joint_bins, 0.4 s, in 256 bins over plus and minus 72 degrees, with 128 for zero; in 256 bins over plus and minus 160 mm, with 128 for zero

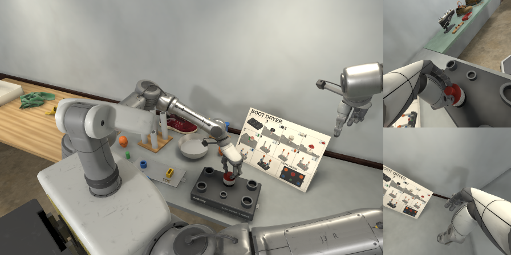R joints 94 68 -64 77 -99 80 -145, 721 -292 519, 0 0 -100, 100 -8 0, 69, tips 12 8 134, 26 93 135, 7 94 135, -11 43 71. L joints 81 43 -94 93 115 -36 -44, 623 40 130, -1 0 -100, 6 100 0, 21, tips 15 -31 134, 26 -68 135, 6 -68 135, -11 -43 71. Torso joints 763. Base. Camera -64 -377 993, 58 55 -60, 69 -73 -1

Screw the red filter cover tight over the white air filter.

128 128 128 128 128 128 128 171 128 128 128 128 128 128 128 128 128 128 128 128 124 125 136 121 133 115 112 10 130 116 122 128 135 126 127 134 125 128 128 126 128 128 128 128
